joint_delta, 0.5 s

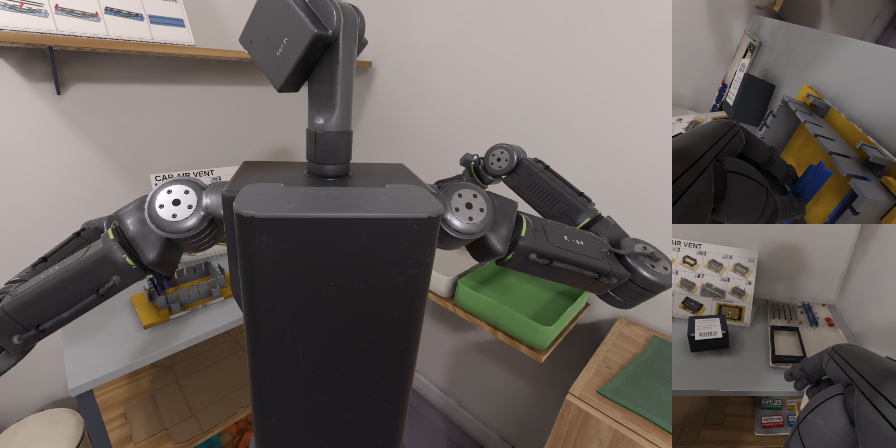R joints -40 67 65 141 105 -72 35, 324 -268 286, -11 51 -85, 98 18 -2, 81, tips 13 -10 103, 18 89 104, 3 90 105, -11 90 102, -24 88 86. L joints -44 53 40 126 81 -60 -58, 351 394 91, 27 18 -95, -56 83 0, 1, tips 13 -33 105, 20 -46 106, 5 -46 106, -8 -35 53, -18 -33 48. Torso joints 717. Base. Camera -425 34 578, 91 -9 -40, -8 -100 4

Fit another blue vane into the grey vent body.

Rt500500500i500500500r500500500 L523525446478496515520499t500496499i499502498m500503499r500500499l500500500 B500500500
